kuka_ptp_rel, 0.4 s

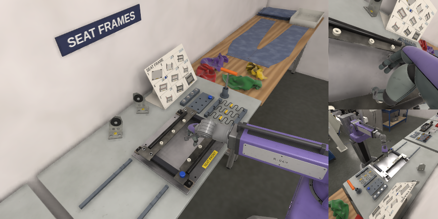R joints -7 83 12 -30 -58 54, 634 3 108, 0 -1 -100, 80 -60 0, 42, tips 15 19 122, 24 76 123, 6 76 123, -9 32 79, -18 32 70. Torso joints 716. Base. Camera 271 643 999, 48 -56 -68, -79 -62 -4

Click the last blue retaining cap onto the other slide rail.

PTP_REL {A1 14.33, A2 0.03, A3 34.1, A4 14.24, A5 8.49, A6 -27.34}
GRIP(41.9)
